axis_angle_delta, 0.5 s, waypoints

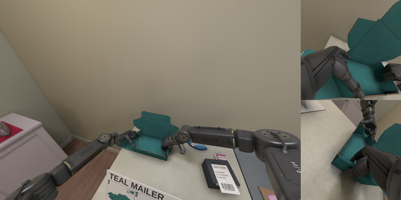R 476 -144 835, -4 -8 -100, 41 91 -9, 8, tips 12 24 105, 14 50 104, 5 39 55, -8 36 47, -18 34 43. L 565 38 865, -27 -91 -31, -96 22 19, 73, tips 10 26 96, 13 -81 105, 5 -39 65, -9 -34 56, -18 -33 50. Base. Camera 141 -9 1449, 83 -8 -55, -10 -100 0

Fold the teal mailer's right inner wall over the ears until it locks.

right position: 0.0 0.1 -0.1; rotation: 0.94 -0.02 -0.34 0.4; gripper: 0.0; thumb: 0.2 1.3 -0.3; index: 0.0 0.0 0.0; middle: 0.0 0.0 -0.1; ring: 0.0 0.0 0.0; little: 0.0 0.0 0.0
left position: 0.1 -0.1 -0.4; rotation: -0.57 0.80 0.18 0.3; gripper: 7.1; thumb: 0.0 0.0 -0.1; index: 0.4 0.5 0.1; middle: 0.0 0.1 0.0; ring: 0.0 0.0 0.0; little: 0.1 0.1 -0.1
base: 0.0 0.0 0.0
